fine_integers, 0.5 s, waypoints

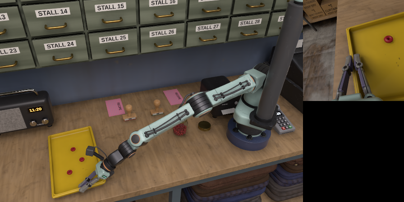R 422 531 22, 52 60 -61, 75 -66 0, 4. Camera -48 895 782, 39 -70 -60, -87 -49 -1
42187,53060,2172,-22998,-10509,-11435,352

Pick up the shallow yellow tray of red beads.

42145,53055,5191,-23002,-10511,-11434,0
